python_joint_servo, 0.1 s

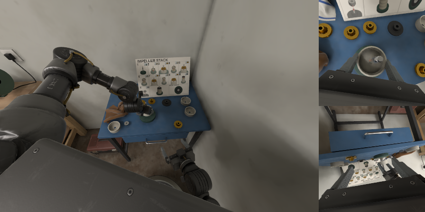R joints -24 -1 -32 130 -5 -49 -13, 346 19 870, 67 57 -47, -65 76 0, 110. L joints 91 37 -123 120 -50 -46 -20, 525 245 872, 54 -3 -84, -5 -100 1, 75. Torso joints 763. Base. Head 18 50. Camera 123 24 1455, 61 20 -77, 31 -95 0
right.servo_j([-0.424, -0.010, -0.560, 2.275, -0.086, -0.860, -0.221])
right.gripper.move(0.110)
left.servo_j([1.589, 0.650, -2.145, 2.096, -0.869, -0.809, -0.345])
left.gripper.move(0.075)
torso.move(0.763)
base.move(0.000, 0.000, 0.000)
head.move(0.313, 0.874)

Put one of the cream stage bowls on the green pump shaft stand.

left.servo_j([1.572, 0.652, -2.145, 2.084, -0.848, -0.817, -0.368])
left.gripper.move(0.069)
